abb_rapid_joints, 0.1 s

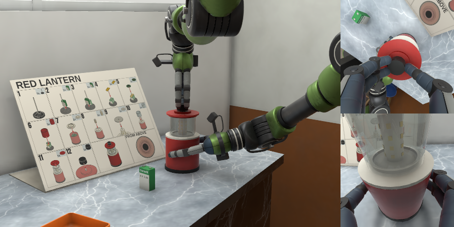R joints 7 0 55 96 -58 -21, 569 -144 716, 93 19 -31, 20 -98 0, 89, tips 0 -53 146, 12 53 147, -12 53 147. L joints -36 34 59 5 -64 169, 579 -146 850, -12 13 -98, 69 -71 -18, 22, tips 0 20 145, 12 -19 146, -12 -19 146. Torso joints 647. Base. Camera -336 787 1095, 70 -68 -21, -69 -72 0
T_ROB_R: MoveAbsJ [6.8,0.1,54.8,95.6,-57.7,-21.1], vmax, fine, tool0;
T_ROB_R: g_MoveTo 88.7;
T_ROB_R: Set_thumb [0.0,-52.7,145.5];
T_ROB_R: Set_index [11.5,53.0,146.8];
T_ROB_R: Set_middle [-11.5,53.3,146.7];
T_ROB_L: MoveAbsJ [-35.9,34.4,58.9,5.4,-63.8,169.0], vmax, fine, tool0;
T_ROB_L: g_MoveTo 22.1;
T_ROB_L: Set_thumb [0.0,20.5,144.8];
T_ROB_L: Set_index [11.5,-18.5,146.2];
T_ROB_L: Set_middle [-11.5,-18.8,145.9];
Set_torso [646.9];
Set_base [0.0,0.0,0.0];

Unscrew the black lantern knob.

T_ROB_R: MoveAbsJ [6.9,0.2,54.6,95.8,-57.7,-21.2], vmax, fine, tool0;
T_ROB_R: g_MoveTo 73.8;
T_ROB_R: Set_thumb [0.0,-17.7,141.5];
T_ROB_R: Set_index [11.5,24.2,144.9];
T_ROB_R: Set_middle [-11.5,24.5,144.7];
T_ROB_L: MoveAbsJ [-35.9,34.4,58.9,5.3,-63.6,169.1], vmax, fine, tool0;
T_ROB_L: g_MoveTo 24.1;
T_ROB_L: Set_thumb [0.0,22.6,144.8];
T_ROB_L: Set_index [11.5,-19.9,146.3];
T_ROB_L: Set_middle [-11.5,-20.2,145.9];
Set_base [0.1,-0.2,0.0];
